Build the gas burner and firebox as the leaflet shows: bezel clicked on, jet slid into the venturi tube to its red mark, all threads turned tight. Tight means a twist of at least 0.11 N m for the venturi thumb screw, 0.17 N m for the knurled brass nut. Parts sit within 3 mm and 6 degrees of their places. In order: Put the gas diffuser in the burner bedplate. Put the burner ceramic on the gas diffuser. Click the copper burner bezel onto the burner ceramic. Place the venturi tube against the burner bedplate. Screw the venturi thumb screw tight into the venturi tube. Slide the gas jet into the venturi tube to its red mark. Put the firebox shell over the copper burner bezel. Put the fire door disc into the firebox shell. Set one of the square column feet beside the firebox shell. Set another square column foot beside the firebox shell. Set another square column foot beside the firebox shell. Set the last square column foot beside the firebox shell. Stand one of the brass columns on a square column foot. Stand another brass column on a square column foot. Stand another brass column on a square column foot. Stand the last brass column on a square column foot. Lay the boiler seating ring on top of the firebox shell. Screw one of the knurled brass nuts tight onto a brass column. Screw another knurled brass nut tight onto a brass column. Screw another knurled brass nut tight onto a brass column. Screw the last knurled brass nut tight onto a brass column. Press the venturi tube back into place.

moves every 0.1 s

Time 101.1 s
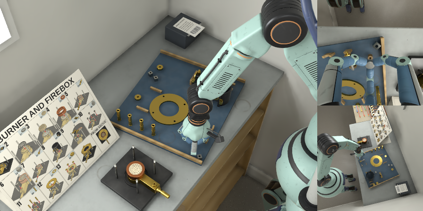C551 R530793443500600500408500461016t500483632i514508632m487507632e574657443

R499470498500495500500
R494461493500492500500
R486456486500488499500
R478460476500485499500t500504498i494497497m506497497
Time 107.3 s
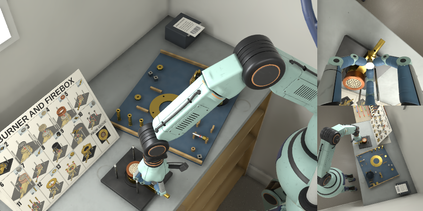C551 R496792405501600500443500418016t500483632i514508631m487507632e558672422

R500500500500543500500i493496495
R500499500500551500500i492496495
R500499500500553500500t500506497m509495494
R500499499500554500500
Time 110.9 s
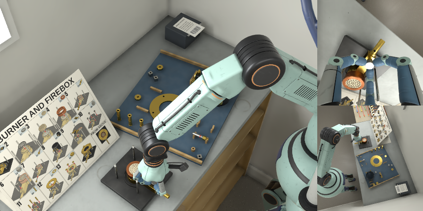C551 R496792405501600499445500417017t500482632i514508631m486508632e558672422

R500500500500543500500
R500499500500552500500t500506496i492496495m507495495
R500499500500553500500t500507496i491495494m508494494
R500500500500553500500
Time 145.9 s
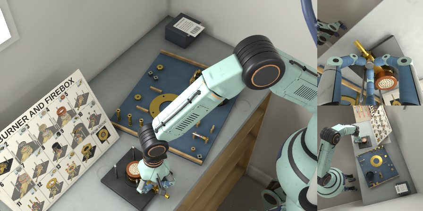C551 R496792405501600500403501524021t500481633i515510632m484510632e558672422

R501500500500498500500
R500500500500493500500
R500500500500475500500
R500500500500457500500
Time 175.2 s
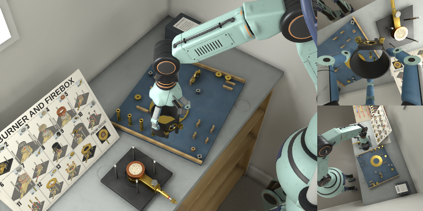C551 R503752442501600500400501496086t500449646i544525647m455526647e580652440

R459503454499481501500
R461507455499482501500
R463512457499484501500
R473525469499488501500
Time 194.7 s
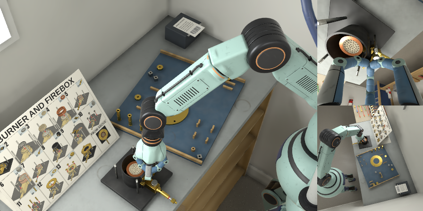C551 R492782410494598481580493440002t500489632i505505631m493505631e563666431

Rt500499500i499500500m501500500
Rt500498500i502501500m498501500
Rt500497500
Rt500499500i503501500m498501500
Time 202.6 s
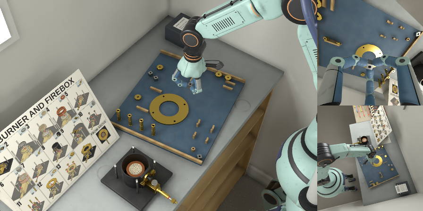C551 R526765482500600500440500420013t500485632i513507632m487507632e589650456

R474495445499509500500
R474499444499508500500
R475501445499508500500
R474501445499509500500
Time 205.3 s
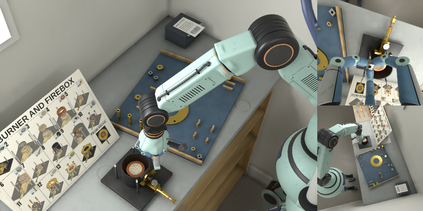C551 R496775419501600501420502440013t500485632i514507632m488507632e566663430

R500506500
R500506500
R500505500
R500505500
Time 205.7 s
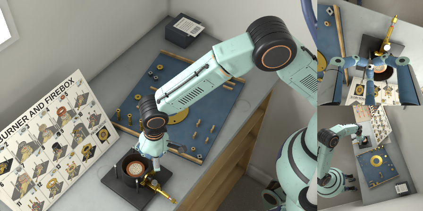C551 R496777419501600501420501440013t500485632i514507632m488507632e565664430

R500506500
R500506500
R500506500
R500505500
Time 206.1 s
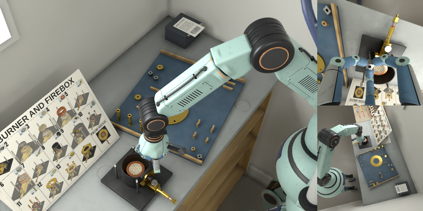C551 R496780419501600501420502440013t500485632i514507632m488507632e564665430

R500505500
R500505500
R500505500
R500504500
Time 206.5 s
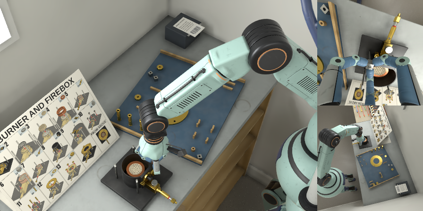C551 R496782419501600501420502440013t500485632i514507632m488507632e563666430

hold
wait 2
Ri492497495
Rt500502499i496498498m504497497
Rt500499500i500499500m501500500
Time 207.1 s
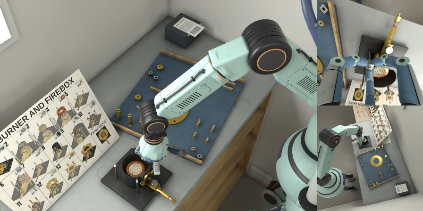C551 R496782419501600501420502440014t500485632i514507632m488507632e563666429

Rt500498500i502501500m498501500
Rt500496500i504502500m496503500
Rt500492500i507505500m492505500
hold
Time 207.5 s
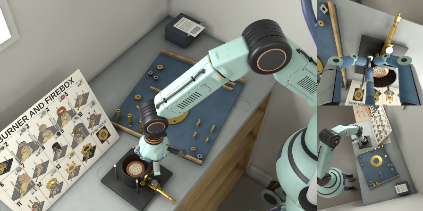C551 R496782419501600501420501440023t500480632i518509632m484509632e563666429

Ri503503500
hold
hold
hold
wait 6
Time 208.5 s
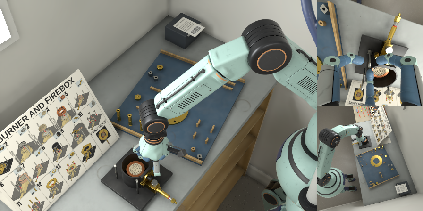C551 R496782419501600501420502440032t500476632i521512632m479512632e563666429

R500493500
R500484501t500501500
R500475507500501500500t500503500i497498499m503498499
R499472515500503500500t500502500i498499500m502499500
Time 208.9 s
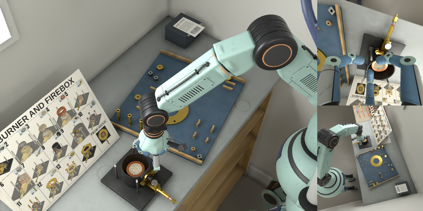C551 R496774421501600501420501441029t500478632i520511632m480511632e566663430

R499477532500506500500t500502499i497498498m503498498
R498484548500509500500t500499500i500501500m500500501
R497491556500511500500t500500501i500501501
R497495558500512500500t500500501
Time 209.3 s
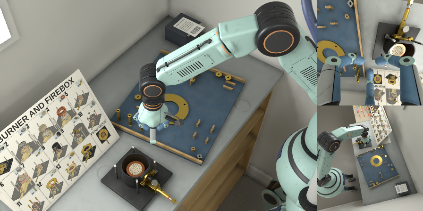C551 R495768442501600500412501453028t500478633i519511632m481511633e569661439

R498498559501513500500
R498499560501513500500
R498499559500513500500
R498500558500513501500
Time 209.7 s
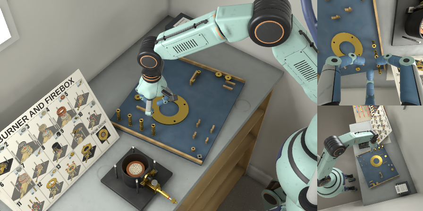C551 R494767468500600500404500471028t500478633i519511633m481511633e568663450

R497500558501514501500
R498500559501514500500
R498501558501513500500
R498502558501513500500
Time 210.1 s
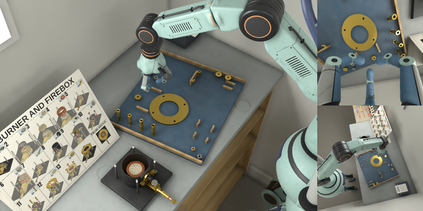C551 R493768494500600500400500492028t500478633i519511633m481511633e566669462

R497504557500512500500
R497507558500512500500
R498513556501512501500
R499520554501511501500
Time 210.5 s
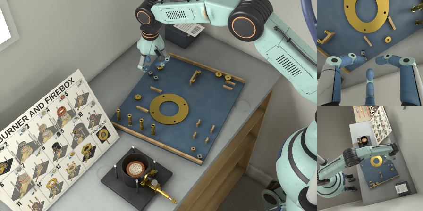C551 R492771516500600500400500508028t500478633i519511633m481511633e563681475

R499527543501508500500
R498532532501505500500
R498532521
R499528511
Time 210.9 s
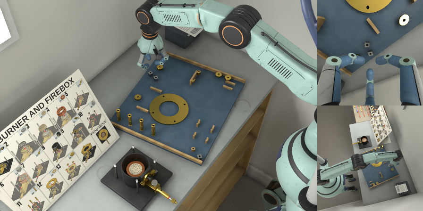C551 R492785532501600500401501516028t500478633i519511633m481511633e559697484

R500520505
R501514501
R500507500
hold
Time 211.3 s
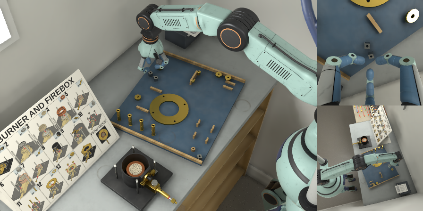C551 R492790533500600500401500516028t500478633i519511633m481511633e559701485

hold
hold
hold
R500507500
R499515500
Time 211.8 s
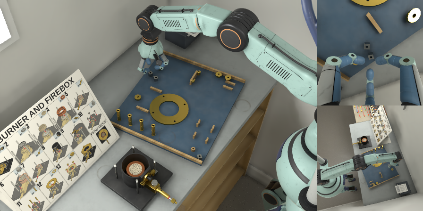C551 R492792533500600500401500516028t500478633i519511633m481511633e558701485

R499520500500499500500
R499522500
R500518500
R500512500
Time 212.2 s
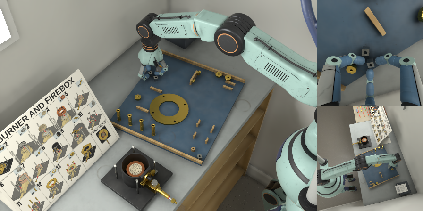C551 R491800533500600500401500516028t500478633i519511633m481511633e557706486

R500505500
hold
hold
Rt500505500i496497500m505498500
hold
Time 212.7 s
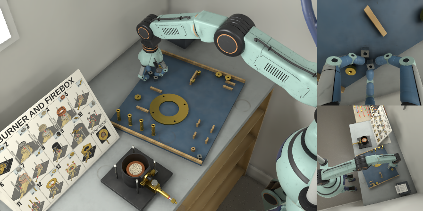C551 R491801533500600500401500516026t500479633i518511633m481511633e557707486

Rt500505500i496497500m505497500
Rt500504500i495497500m505497500
Rt500504500i495497500m504497500
Rt500499500i498499500m500499500
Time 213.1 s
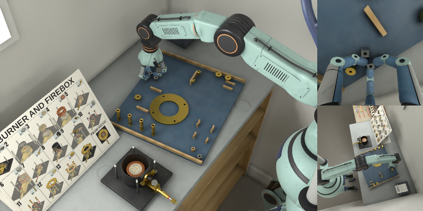C551 R491801533500600500401500516016t500484633i514508633m486508633e557707486

Rt500501498i497498497m504498497
Rt500504496i493496494m507496494
Rt500507495i491495493m510495493
Rt500506496m508495494
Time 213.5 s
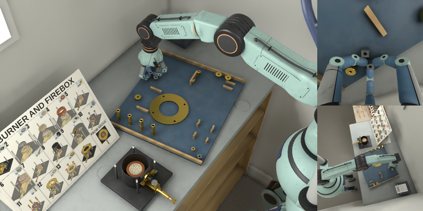C551 R491801533500600500401500516014t500485632i512507632m487507632e557707486

hold
Rt500505497
hold
Ri492495494
R500499500
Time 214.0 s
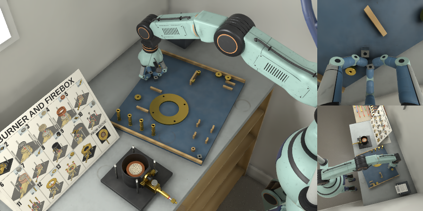C551 R491801533500600500401500516013t500485631i512507632m487507632e557707486

R500496500
R500490500
R500482500
R500471499499499500500
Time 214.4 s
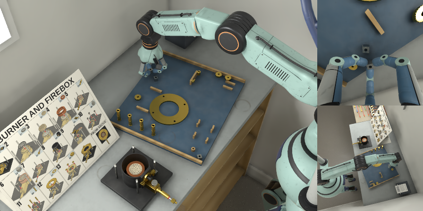C551 R491795533500600500401500515013t500485631i512507632m487507632e558704485

R500462496
R499453487500498500500
R498450476500497500500
R497456463500497499500
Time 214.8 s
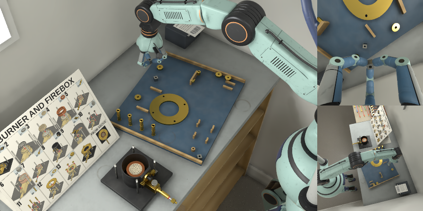C551 R491775525500600500401500512013t500485631i512507632m487507632e560691481

R497464453500497499500
R496475446500496500500
R496484442499496500500
R496492440499496499500
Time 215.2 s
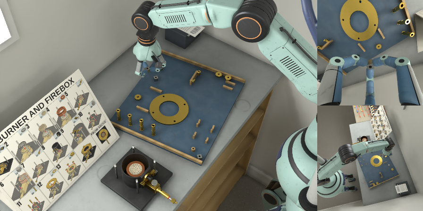C551 R490766504500600501400500507013t500485631i512507632m487507632e563676468

R495496438499496499500
R495498438499496500500
R496499439499496500500
R496500439499496500500
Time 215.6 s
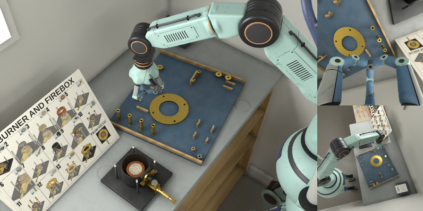C551 R487765473500600500400500500013t500485631i512507632m487507632e564668455

R496500440500496500500
R496500439500496499500
R496500438499497499500
R496500438499497500500
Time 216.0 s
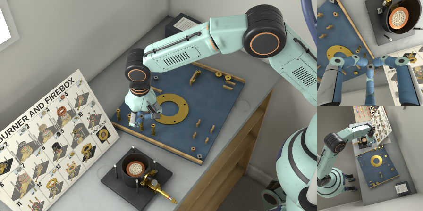C551 R486765446501600501400501495013t500485631i512507632m487507632e564666443

R496500438499496500500
R496501439499496500500
R496503440499497500500
R496505444499498500500
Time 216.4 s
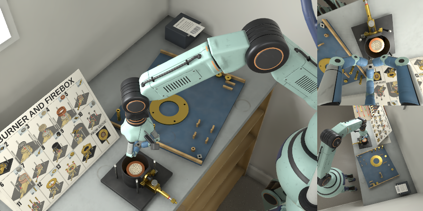C551 R484766420501600501401501490013t500485631i512507632m487507632e562667431

R497507449
R497509459
R498512469
R499512481
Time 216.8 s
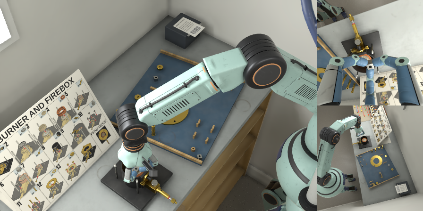C551 R483770403501600500401501489013t500485631i512507632m487507632e559671423

R500510491
R500506497
Rt500505498i493494494m508494494
R500500500
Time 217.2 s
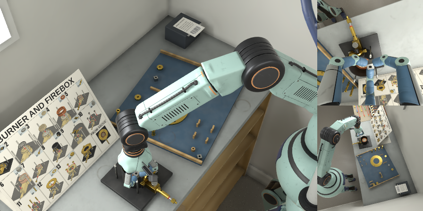C551 R483772402501600500401501489013t500485632i512507632m487507632e558673421

hold
hold
R500500500500499500500
hold
hold
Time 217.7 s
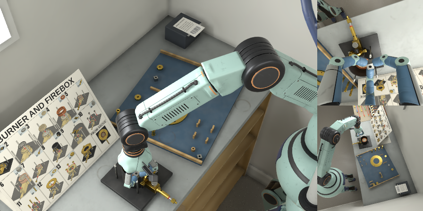C551 R483772402501600500401501488013t500484632i513506632m488507632e558673421

hold
R500501500500501501500
R500503500500502501500
R500504500500502501500
R500504500
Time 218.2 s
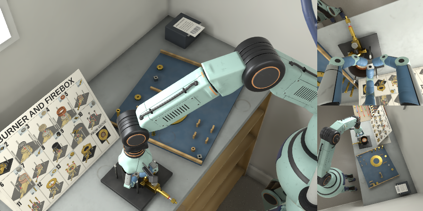C551 R483773402500600500400500490013t500484632i513506632m488507632e558673421

R500504500500500501500
R499506500
R499506500
R500506500
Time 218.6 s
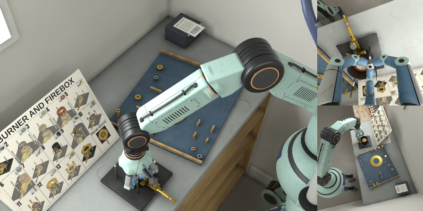C551 R483775402499600500400499491013t500484632i513506632m488507632e558673421

R501505500
R500505500
R500505500
R500506500
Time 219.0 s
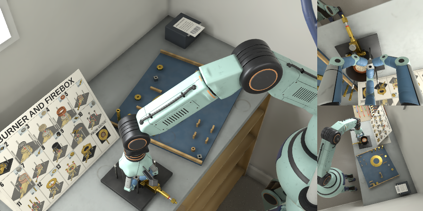C551 R483778402499600500400499491013t500484632i513506632m488507632e557674421

R500506500
R500505500
R500505500
R500506500
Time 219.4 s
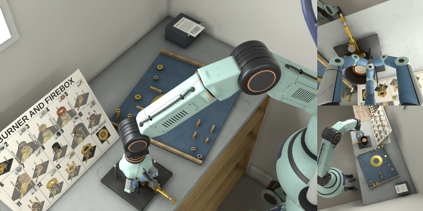C551 R483781402499600500400499491013t500484632i513506632m488507632e556675421

R500506500
R500504500
R500502500
hold
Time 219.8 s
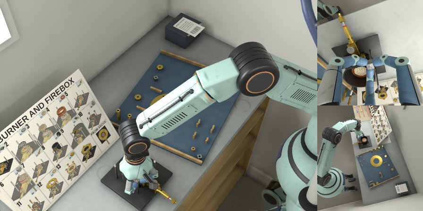C551 R483783402499600500400499491013t500484632i513506632m488507632e555676421

hold
Rt500504498i494496496m505495496
Rt500501499i498499499m502498499
Rt500499500i501500500m499501500
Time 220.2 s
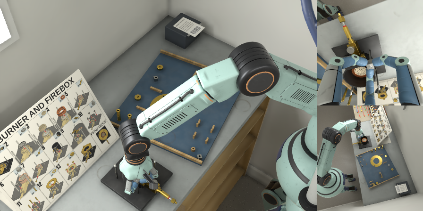C551 R483783402499600500400499491014t500484632i513506632m487507632e555676421

Rt500497500i503502500m497502500
Rt500495500i505503500m496503500
Rt500492501i508505500m493504500
Rt500495500i506504500
